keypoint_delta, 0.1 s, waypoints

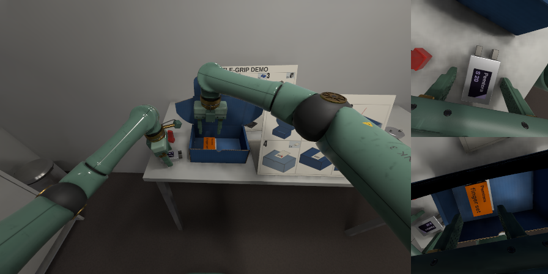R 16 395 434, 0 100 0, 100 0 -2, 61. L -152 494 387, 18 98 4, 22 0 -98, 76. Base. Head 0 45. Camera 511, 0 70 71, 100 0 0

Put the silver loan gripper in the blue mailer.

R500500500 L500500500500499500500499500 B500500500 E498500
